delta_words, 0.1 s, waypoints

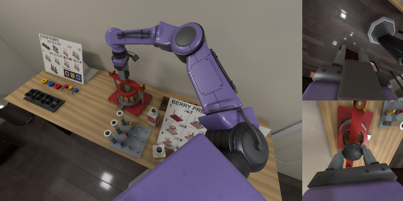R -153 483 536, 0 100 0, -22 0 -98, 56. L -538 401 8, 0 100 0, 100 0 -10, 42. Base. Head -34 54. Camera 725, 0 81 58, 100 0 0

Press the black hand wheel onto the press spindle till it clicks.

R down 13 tipaway 0 close 10 L right 0 tipaway 0 B500500501 E502500
